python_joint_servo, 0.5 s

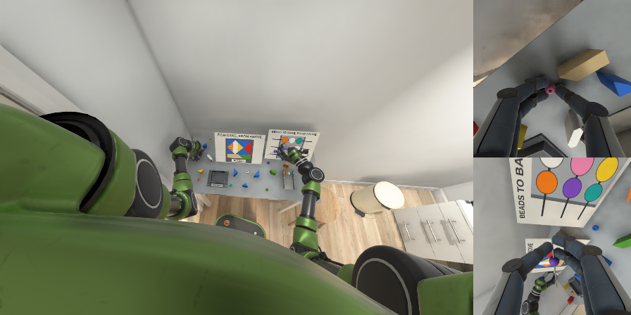R joints 2 -6 92 94 -48 88, 568 -71 189, 51 57 -64, -47 -43 -77, 0, tips 0 -7 146, 12 8 147, -12 8 147. L joints 36 1 78 39 -63 106, 452 410 17, 0 0 -100, 90 -43 0, 9, tips 0 13 145, 12 -13 147, -12 -12 147. Torso joints 813. Base. Camera 91 20 957, 41 14 -90, 32 -95 0
right.servo_j([0.028, -0.101, 1.608, 1.633, -0.831, 1.532])
right.gripper.move(0.000)
right.move_thumb(0.000, -0.007, 0.146)
right.move_index(0.012, 0.008, 0.147)
right.move_middle(-0.012, 0.008, 0.147)
left.servo_j([0.620, 0.024, 1.362, 0.681, -1.103, 1.851])
left.gripper.move(0.009)
left.move_thumb(0.000, 0.013, 0.145)
left.move_index(0.012, -0.013, 0.147)
left.move_middle(-0.012, -0.012, 0.147)
torso.move(0.813)
base.move(0.000, 0.000, 0.000)

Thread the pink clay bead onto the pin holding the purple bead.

right.servo_j([0.029, -0.103, 1.611, 1.633, -0.831, 1.532])
right.move_thumb(0.000, -0.002, 0.144)
right.move_index(0.012, 0.003, 0.145)
right.move_middle(-0.012, 0.003, 0.145)
left.servo_j([0.632, -0.079, 1.561, 0.814, -1.172, 1.770])
left.gripper.move(0.000)
left.move_thumb(0.000, 0.008, 0.144)
left.move_index(0.012, -0.009, 0.146)
left.move_middle(-0.012, -0.008, 0.146)
